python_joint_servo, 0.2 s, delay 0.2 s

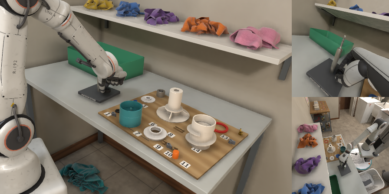R joints -22 7 128 94 30 -108, 531 341 52, 3 40 -92, 78 56 27, 8, tips 21 48 176, 22 93 178, 9 62 96, -14 59 85, -30 57 78. Torso joints 373. Base. Camera 19 -666 572, 54 71 -44, 82 -57 8
arm.servo_j([-0.379, 0.116, 2.232, 1.636, 0.520, -1.887])
arm.gripper.move(0.008)
arm.move_thumb(0.021, 0.048, 0.176)
arm.move_index(0.022, 0.093, 0.178)
arm.move_middle(0.009, 0.062, 0.096)
arm.move_ring(-0.014, 0.059, 0.085)
arm.move_little(-0.030, 0.057, 0.078)
torso.move(0.373)
base.move(0.000, 0.000, 0.000)

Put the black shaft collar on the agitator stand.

arm.servo_j([-0.378, 0.126, 2.234, 1.659, 0.523, -1.916])
arm.gripper.move(0.000)
arm.move_thumb(0.021, 0.051, 0.175)
arm.move_index(0.022, 0.090, 0.177)
arm.move_middle(0.009, 0.062, 0.095)
arm.move_ring(-0.014, 0.059, 0.084)
arm.move_little(-0.030, 0.057, 0.077)
